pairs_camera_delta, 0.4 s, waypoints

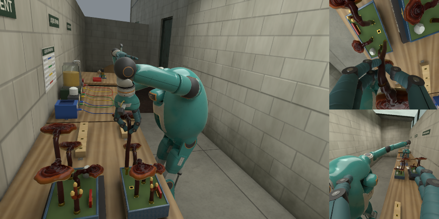R -269 -368 1431, 53 38 -75, -83 8 -55, 126, tips 0 -75 146, 12 74 147, -12 74 147. L -138 70 757, -5 86 51, -99 -12 10, 3, tips 0 9 145, 12 -13 146, -12 -8 146. Base. Camera 616, 10 -94 -31

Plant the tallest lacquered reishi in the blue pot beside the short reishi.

R: position x=+0 y=+0 z=+0 | L: position x=+34 y=+27 z=-24 rotation rx=-1.2 ry=+5.2 rz=+1.5 grip=-3 thumb thumb_x=+0 thumb_y=-7 thumb_z=-3 index index_x=+0 index_y=+8 index_z=-3 middle middle_x=+0 middle_y=+3 middle_z=-1 | base forward=+0 left=+0 turn_left=+0.0
